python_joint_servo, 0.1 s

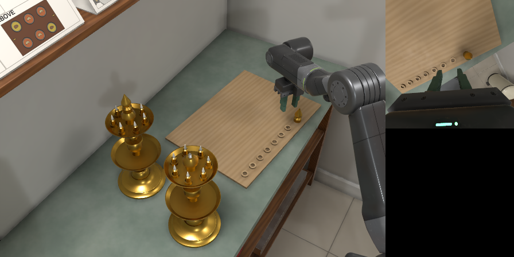R joints 50 53 51 0 76 -6, 427 -544 929, 0 1 -100, -70 -71 0, 37. Torso joints 411. Base. Camera 346 550 1912, 26 -65 -72, -94 -34 -4
arm.servo_j([0.877, 0.928, 0.886, 0.001, 1.332, -0.102])
arm.gripper.move(0.037)
torso.move(0.411)
base.move(0.000, 0.000, 0.000)

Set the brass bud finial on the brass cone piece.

arm.servo_j([0.935, 0.993, 0.826, -0.005, 1.319, -0.206])
